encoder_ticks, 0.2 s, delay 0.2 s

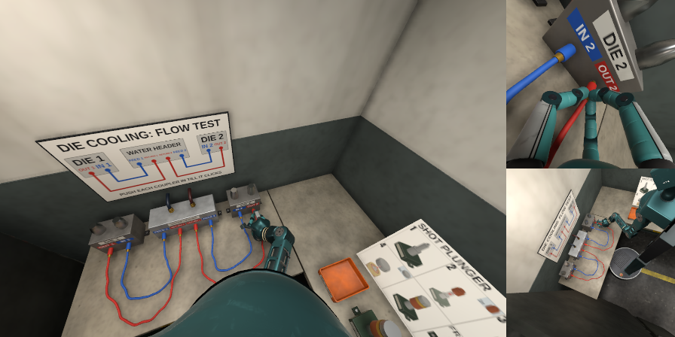R joints 16 1 84 51 -82 -3, 522 39 60, 83 32 -46, 52 -73 45, 4, tips 0 -12 152, 4 3 148, -12 7 152. Torso joints 837. Base. Camera 106 7 852, 68 7 -73, 10 -99 0
2235,2063,3009,2624,1112,2018,4,0,-12,152,4,3,148,-12,7,152,837,0,0,2048

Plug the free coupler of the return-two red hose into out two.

2240,2072,2953,2666,1153,1941,0,0,2,144,-8,-4,140,8,-4,140,837,0,0,2048
